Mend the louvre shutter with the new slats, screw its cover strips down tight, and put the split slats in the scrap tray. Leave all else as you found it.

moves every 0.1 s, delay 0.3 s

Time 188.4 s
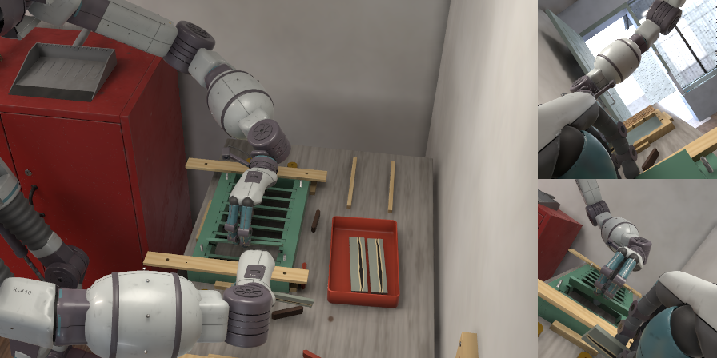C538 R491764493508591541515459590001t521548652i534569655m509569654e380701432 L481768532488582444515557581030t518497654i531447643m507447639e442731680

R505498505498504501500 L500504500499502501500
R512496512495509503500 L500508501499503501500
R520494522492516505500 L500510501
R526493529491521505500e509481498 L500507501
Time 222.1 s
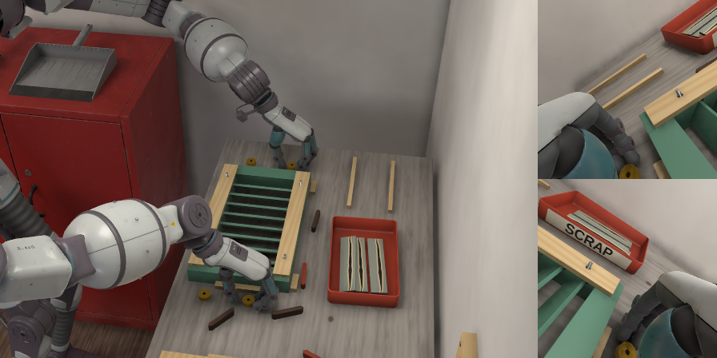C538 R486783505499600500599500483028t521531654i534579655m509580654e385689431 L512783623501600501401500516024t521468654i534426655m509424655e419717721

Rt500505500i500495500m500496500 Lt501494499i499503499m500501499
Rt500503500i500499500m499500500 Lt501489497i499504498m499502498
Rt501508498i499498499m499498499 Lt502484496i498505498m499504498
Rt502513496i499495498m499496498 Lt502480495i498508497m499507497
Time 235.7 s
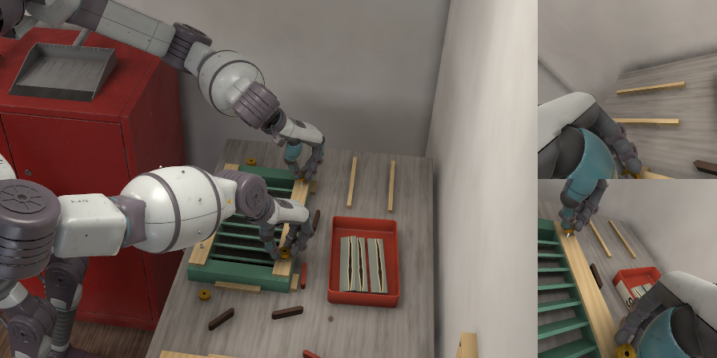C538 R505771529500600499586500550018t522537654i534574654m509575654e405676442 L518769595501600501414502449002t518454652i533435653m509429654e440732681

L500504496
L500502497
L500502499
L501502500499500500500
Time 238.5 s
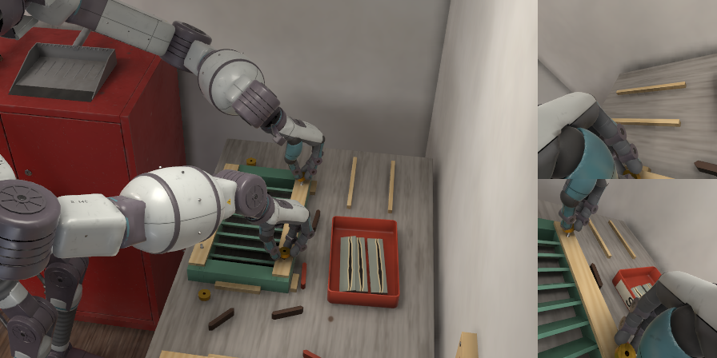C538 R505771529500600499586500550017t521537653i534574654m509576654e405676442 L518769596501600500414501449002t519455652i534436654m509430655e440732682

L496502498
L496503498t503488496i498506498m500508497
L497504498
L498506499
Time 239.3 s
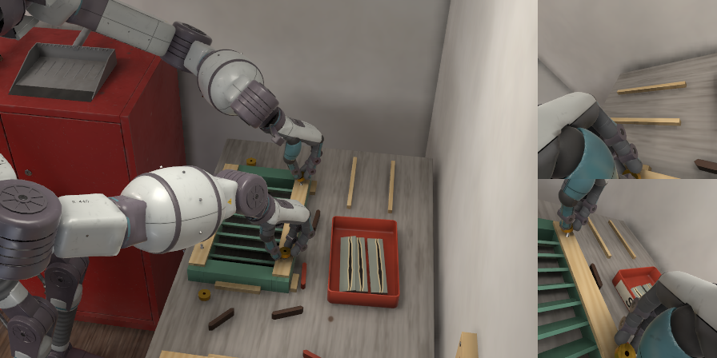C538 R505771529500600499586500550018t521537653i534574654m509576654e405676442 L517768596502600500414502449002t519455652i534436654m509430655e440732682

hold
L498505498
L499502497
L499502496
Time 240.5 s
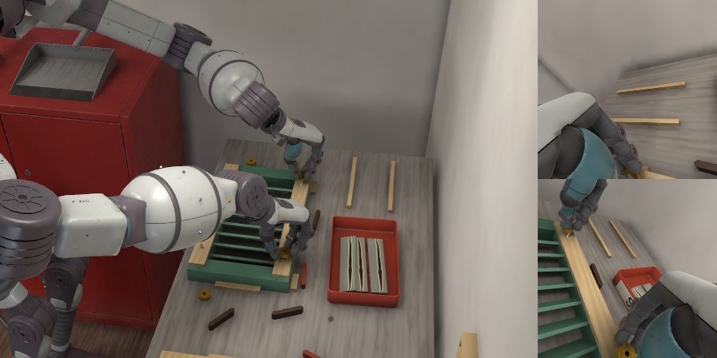C538 R505771529500600499586500550018t521537653i534574654m509576654e405676442 L518768596501600501414502449002t519455652i533436654m509429655e440732682

hold
L498505496
L499503496
L500502496
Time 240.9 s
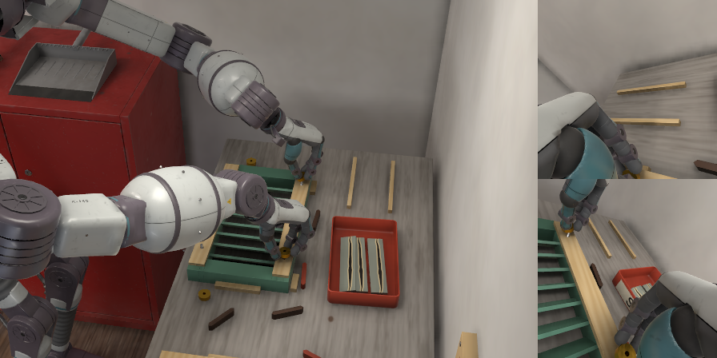C538 R505771529500600499586500550018t521537653i534574654m509576654e405676442 L518769596502600501414502448002t518455652i533436654m509429655e440732682

L501502497
L501503497
L501504497
L500506497
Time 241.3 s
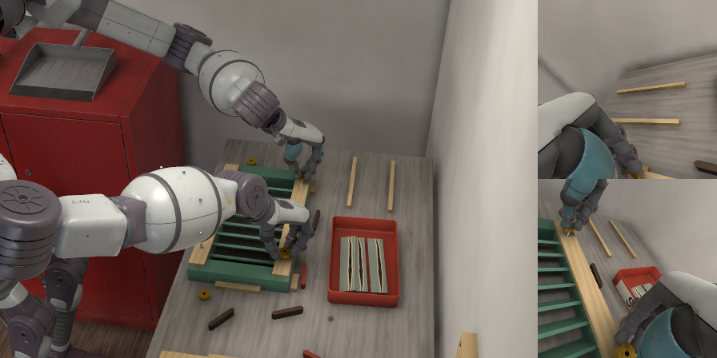C538 R505771529500600499586500550018t521537653i534574654m509576654e405676442 L518768596501600501414501449002t518455652i533436654m509429655e440732682

L500507497
L500508497
L500509497
hold
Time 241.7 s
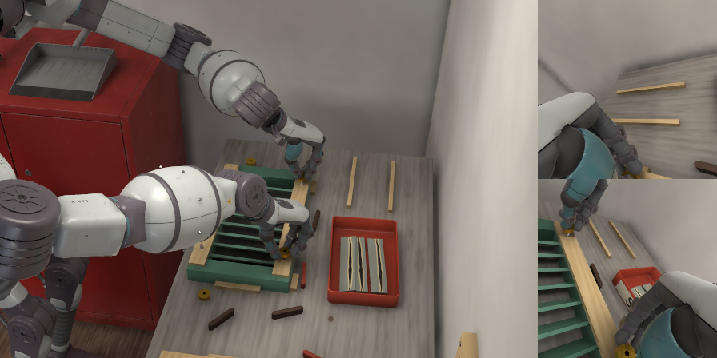C538 R505770529500600499586500550018t521537653i534574654m509576654e405676442 L518768596501600501414501449002t518455652i533437654m509430655e440732682

hold
L500507498
L500506500
L500505500
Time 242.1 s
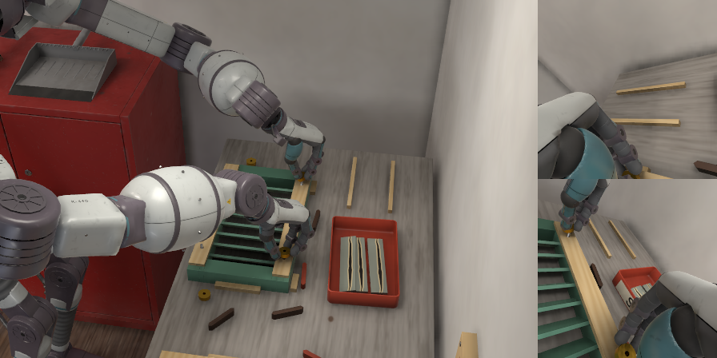C538 R505771529500600499586500550018t521537653i534574654m509576654e405676442 L518769596501600500414501449002t518455652i533437654m509430655e440732682

L500504499
L500503499e501497501
L500502499
L500501499
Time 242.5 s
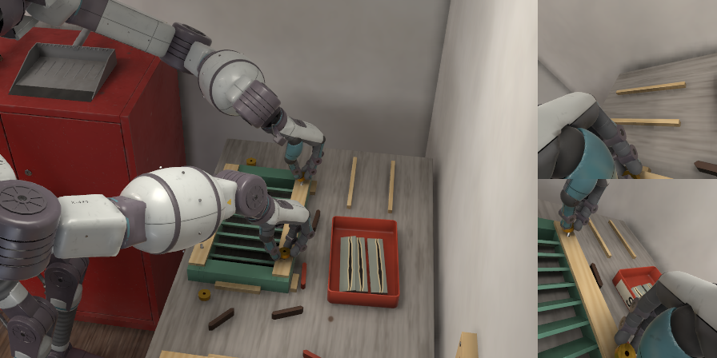C538 R505771529500600499586500550018t521537653i534574654m509576654e405676442 L518769596501600500414501449002t518456652i533437654m509430655e440733682

L500500499
L500499499
L500498499
L500498500
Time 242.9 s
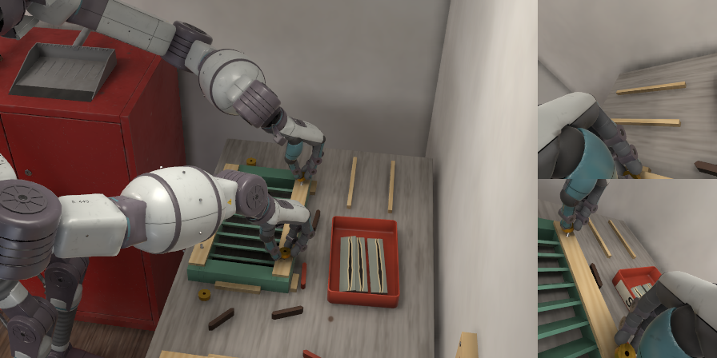C538 R505771529500600499586500550018t521537653i534574654m509576654e405676442 L518768596501600500414501449002t518456652i533437654m509430655e440731682

L500497500
L500497500
L500496500
L500496500
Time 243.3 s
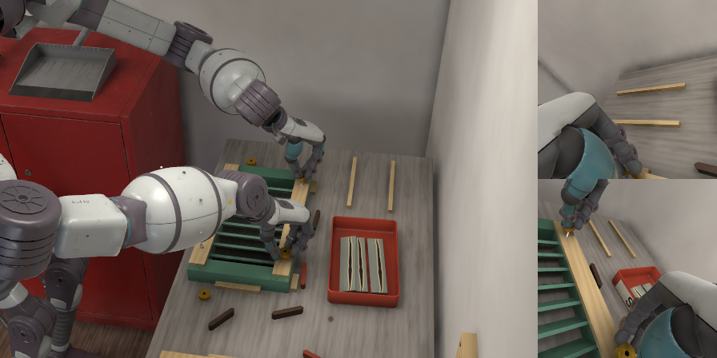C538 R506771529500600499586500550018t521537653i534574654m509576654e405676442 L518767596501600500414501449002t519456653i533437654m509431655e441731682

L500496500
hold
hold
hold
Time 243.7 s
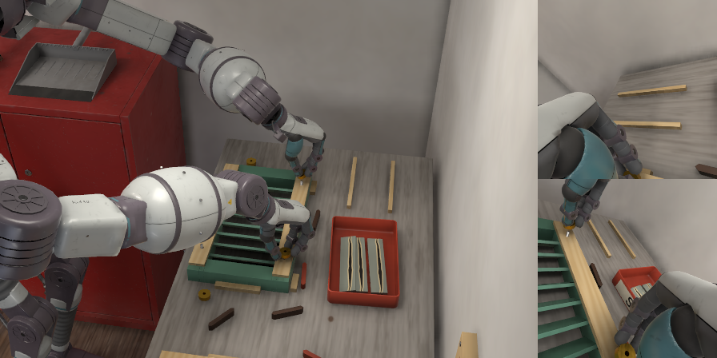C538 R506771529500600499586500550018t521537653i534574654m509576654e405676442 L518766596501600500414501449002t519456653i533437654m509431655e441731682

L499500510499500503500
L499500521498500506500
L499499532497500508500
L499500536497500509500e491491528
L499499538496500509500
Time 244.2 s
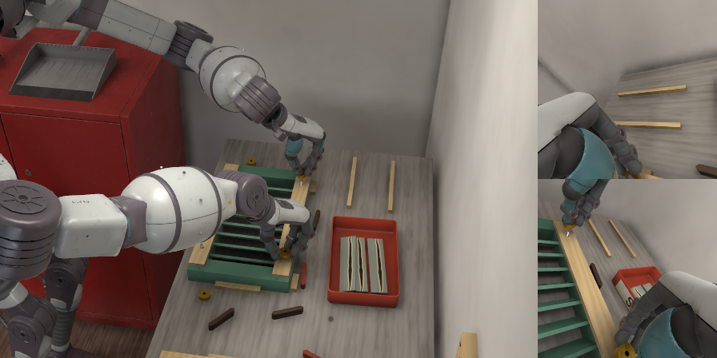C538 R506771528500600499586500550018t521537653i534574654m509576654e405676442 L518766598499600500414499449002t519456653i533437654m509431655e440730685

L499500538496500510500
L498502537497500510500
L498506535497500509500
L499515527498500507500
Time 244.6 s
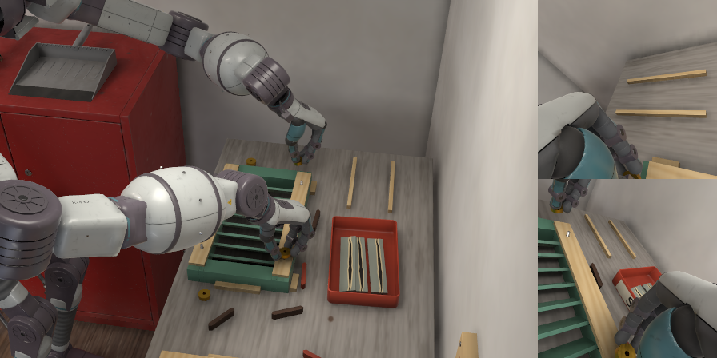C538 R505771529500600499586500550018t521537653i534574654m509576654e405676442 L517765612486599495415486449002t519456653i533437654m509431655e436727696

L499523518498499505500
L499530508e493504504
L500528503
L500522500
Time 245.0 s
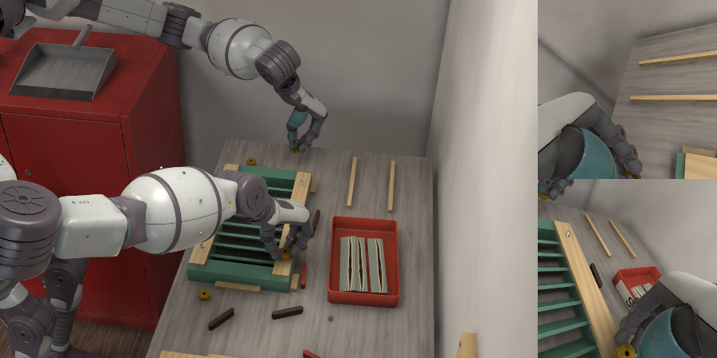C538 R505771529500600499586500550018t521537653i534574654m509576654e405676442 L516769624475596491417474450002t519456653i533437654m509431655e431726702

L499516499
L500511500
L500509500
hold
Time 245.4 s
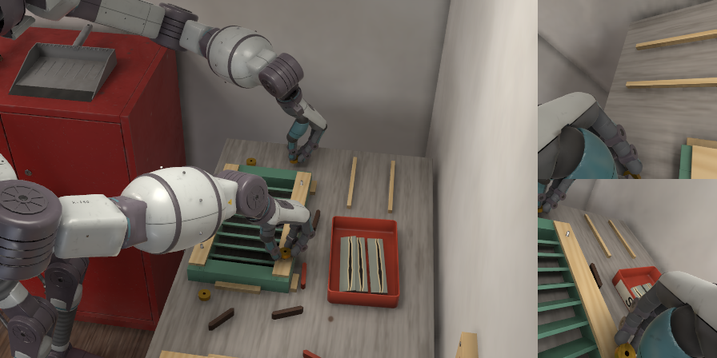C538 R505771529500600499586500550018t521537653i534574654m509576654e405676442 L515780626474596490418472450002t519456653i533437654m509431655e429728703

L500503500
hold
hold
Lt503490497i499504498m499506498
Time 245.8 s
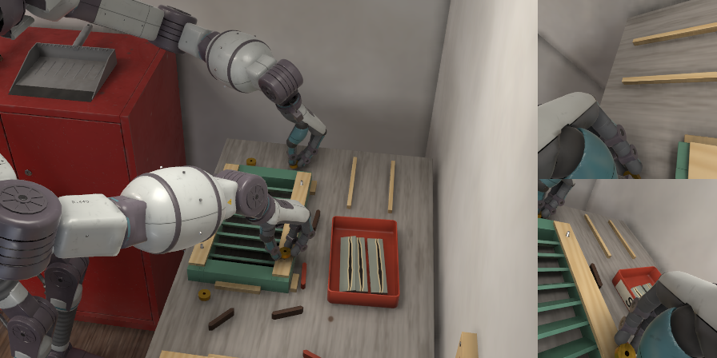C538 R505771529500600499586500550018t521537653i534574654m509576654e405676442 L515782626474596490418473450002t519456653i533437654m509431654e429729702

L500502500t501496499i500501499m500502499
L499501500t500501500i500499500m500499500
L499500500
L500499500t500501500i500499500m500499500
L500498500t500502500i500499500m500499500
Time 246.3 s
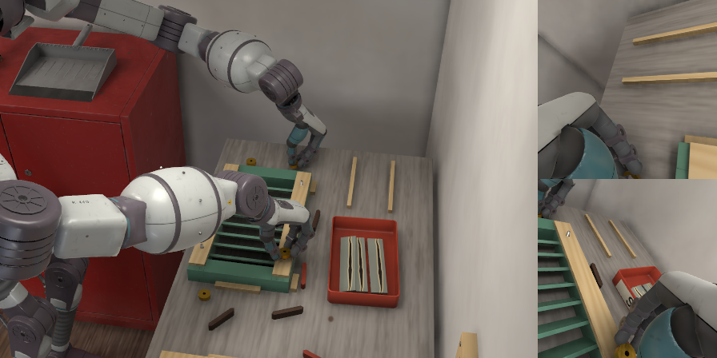C538 R505771529500600499586500550018t521537653i534574654m509576654e405676442 L516782626474596490418473450003t519457653i533437654m509431654e429729702

L500496500t500504500i500496500m500496500
L500494500500501500500t501507500i500489500m500491500
L500489500500502499500t502509500i500484500m500490500
L499486500500503499500t502511501i500484501m500489500
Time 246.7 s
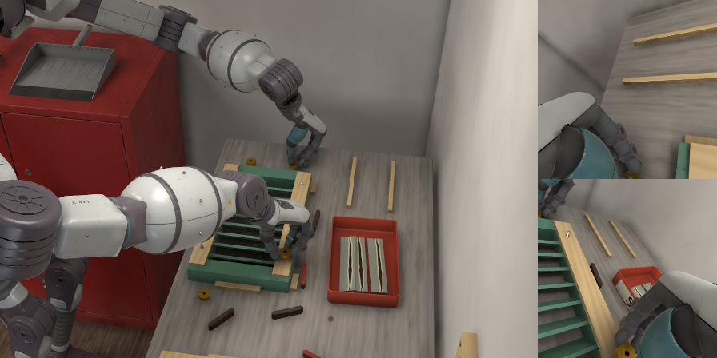C538 R505771529500600499586500550018t521537653i534574654m509576654e405676442 L515781626474596490418473450006t519458653i533435654m509429654e429728702

L498488500500509496500t501511501i500486501m500490500
L497493499500516493500t501507500
L495498499500524490500t501503500m500496500
L494498499500530488500t501500500e482484531
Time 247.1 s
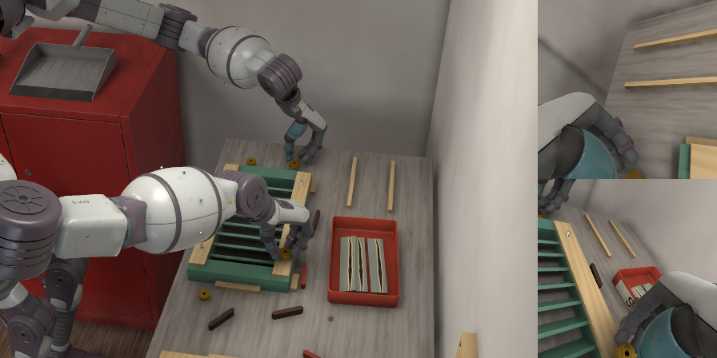C538 R506771529500600499586500550018t521537653i534574654m509576654e405676442 L515777626475596491416474453031t521469653i533418654m509418654e429727704

L493498500499532486500t500499500
L494497500499530487500
L495499500499524490500
L497500500499517493500
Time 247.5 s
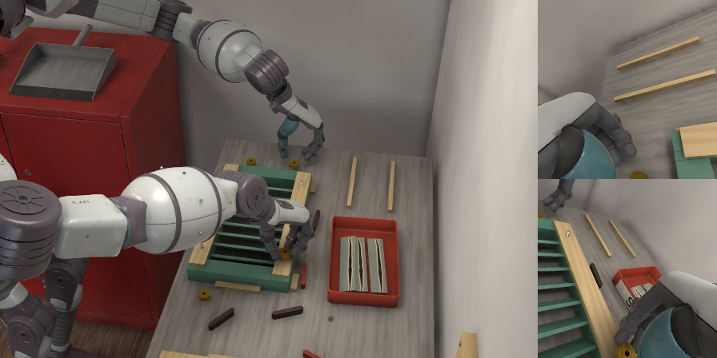C538 R505771529500600499586500550018t521537653i534574654m509576654e405676442 L514775625487599499402487485041t521473653i533412655m509412654e422721715

L499500500499509496500
hold
hold
hold
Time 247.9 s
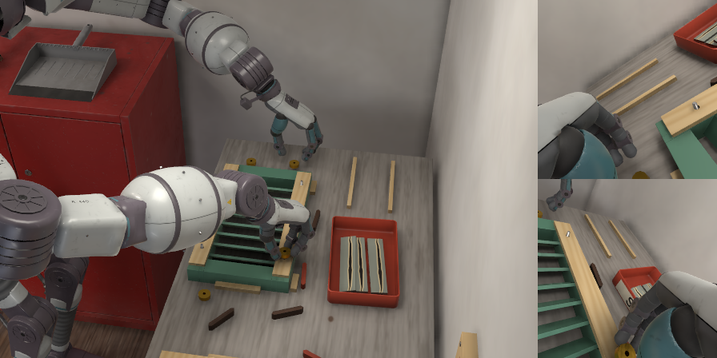C538 R505771529500600499586500550018t521537653i534574654m509576654e405676442 L513775625500600501401500516040t521473653i533412655m509412654e417717722

L501509501
L501516500
L501519500
L501515500
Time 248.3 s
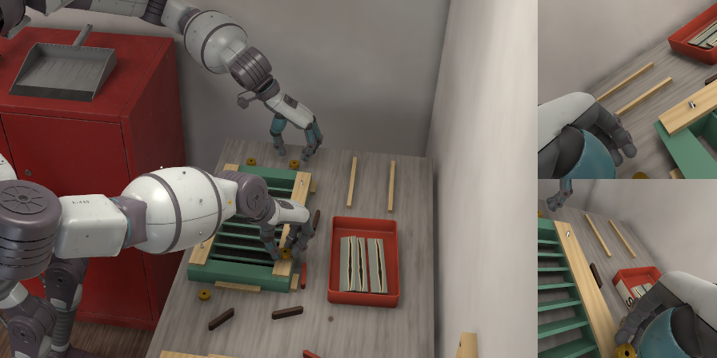C538 R505771529500600499586500550018t521537653i534574654m509576654e405676442 L513776625501600501401501517040t521473653i533412655m509412654e417717722

L500513500
L500510499
hold
L500503500
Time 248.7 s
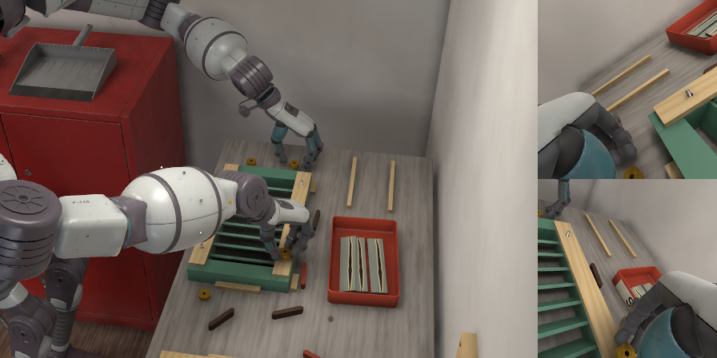C538 R505771529500600499586500550018t521537653i534574654m509576654e405676442 L513782625501600500401501517040t521473653i533412655m509412654e416720721

Li500499500
Lt501499500
hold
Lt501496500i500504500m500503500
Lt501495500i500505500m500505500
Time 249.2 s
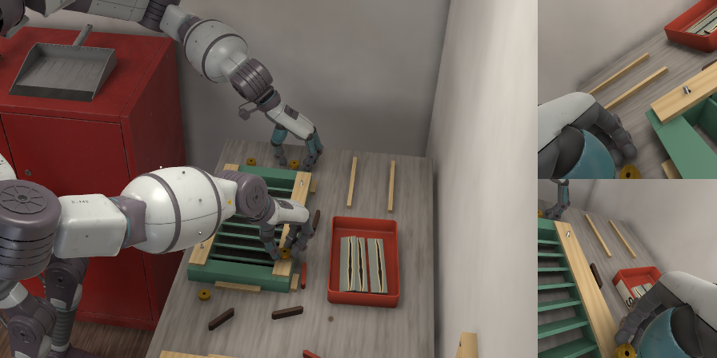C538 R505771529500600499586500550018t521537653i534574654m509576654e405676442 L513783625501600500401501517041t521473653i533412655m509412654e416721721

Li500506500
Lt501495500i500506500m500505500
Lt501494500i500506500m500505500
Li500506500m500505500
Lt500494500i500506500m500505500
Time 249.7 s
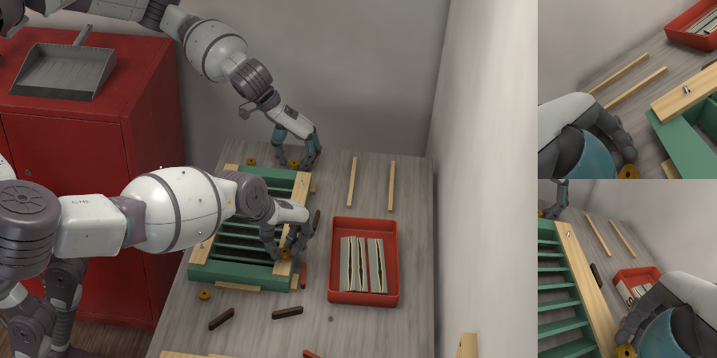C538 R505771529500600499586500550018t521537653i534574654m509576654e405676442 L513783625501600500401500517034t521471653i533418655m509417654e416721721

Lt500493500i500506500m500505500
Lt500493500i500506500m500505500
Lt500492499i500506499m500505500
Lt501496499i500501499m500505500
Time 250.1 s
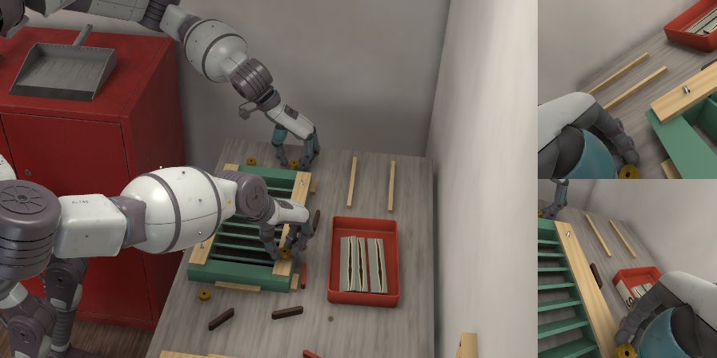C538 R505771529500600499586500550018t521537653i534574654m509576654e405676442 L513783625500600500401500517024t521468654i533425655m509423655e416721721

Lt501492498i500503499m500501499
Lt501487497i499505499m500502498
Lt502481496i499508498m500504497
Lt502481495m499506497
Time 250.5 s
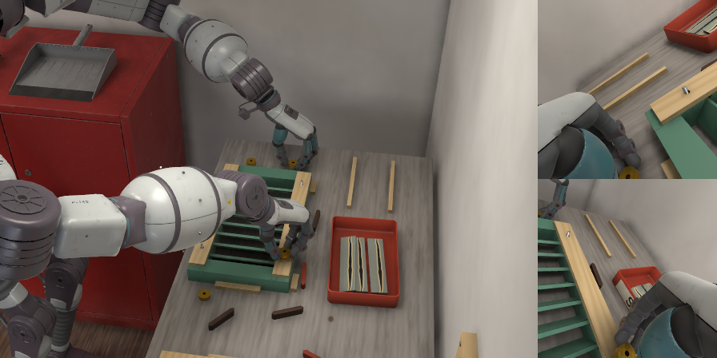C538 R505771529500600499586500550018t521537653i534574654m509576654e405676442 L513783625500600500401500517020t521468654i534427655m509427655e416721721

L501503501500500500500i498508497
Li498508497
Lt502483496
L500503501
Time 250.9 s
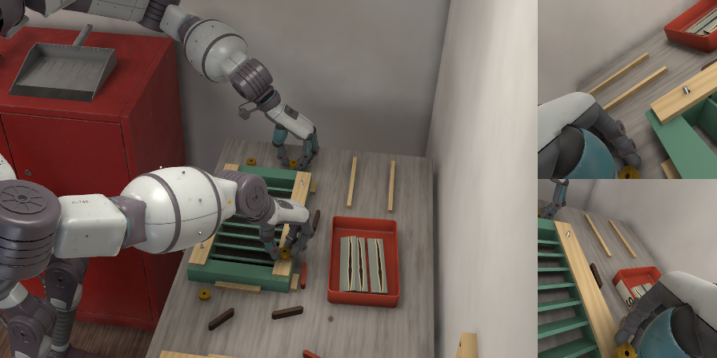C538 R505771529500600499586500550018t521537653i534574654m509576654e405676442 L513783625500600500401500517017t521465653i534428655m509426654e416721721

L500502501
L500494501
L501483501e503491504
L501468500t502486497m500506498e506486505
L500460498500498500500t501488497i499507498m500505498e508486503
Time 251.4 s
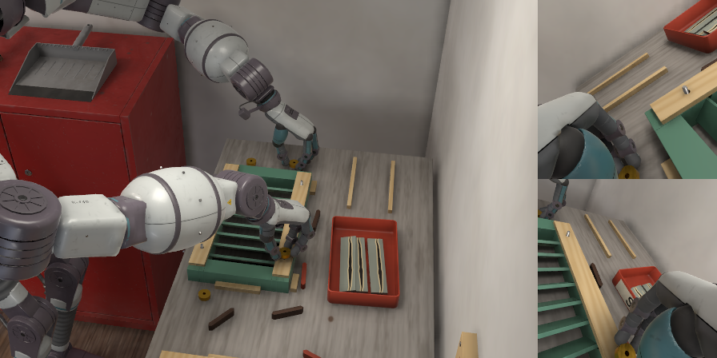C538 R505771529500600499586500550018t521537653i534574654m509576654e405676442 L513783625500600500401500517017t521464653i534428655m508426654e416720721

L501466491500494500500
L502477484500488500500
L504491474500482501500t502487497
L505498468501478501500
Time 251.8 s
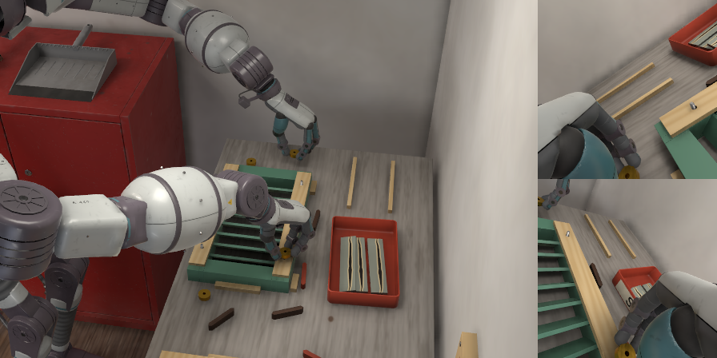C538 R505771529500600499586500550018t521537653i534574654m509576654e405676442 L513770625501600500401501515018t521465654i534428655m509426654e419716722

L505502465501476500500t502485496i498508497
L504502465501476500500t502484496m500507497
Rt502512497m499494497 L503502465501476500500t502483496i498509497e523523447
L504502466501477500500e522519447
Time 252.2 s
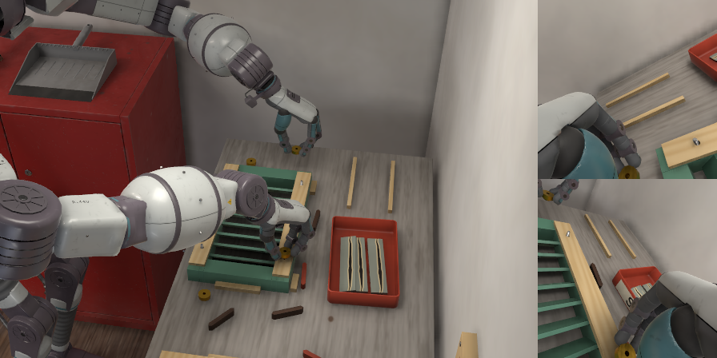C538 R506771529500600499586500550018t521537653i534574654m509576654e405676442 L515766615500600500401500490018t521465654i534428655m509426654e427726707

L504502472501481500500
L502503480501486500500
L501500489501492500500
hold
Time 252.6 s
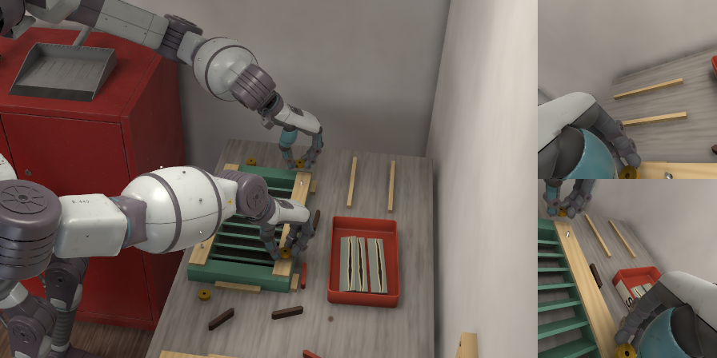C538 R506771529500600499586500550017t522537653i534574654m509575654e405676442 L517767601500600500409500458017t521465654i534428655m509426654e436734687

L500500500t501488497i498507498m500505498
hold
hold
L501502496500500499500
